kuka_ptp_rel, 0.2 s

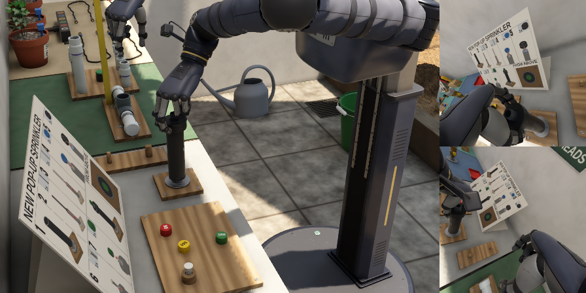R joints 116 60 -109 114 88 -55 26, 526 -207 1056, 0 0 -100, 87 50 0, 40, tips 15 9 125, 15 84 125, 7 44 74, -10 40 66, -21 39 59. L joints 107 11 -114 106 70 -86 125, 508 19 954, 0 0 -100, -88 -47 0, 47, tips 15 -16 124, 23 -78 125, 6 -77 125, -9 -40 61, -21 -40 55. Torso joints 680. Base. Camera 880 1049 1546, -36 -78 -52, -90 43 -1

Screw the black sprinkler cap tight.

R: GRIP(40.1)
L: PTP_REL {A1 1.09, A2 6.68, A3 -1.72, A4 5.56, A5 -7.59, A6 13.27, A7 -17.30}
L: GRIP(32.1)
L: SET_ring({ring_x 0.1, ring_y 0.1, ring_z -1.7})
L: SET_little({little_x -0.5, little_y -0.1, little_z -1.6})
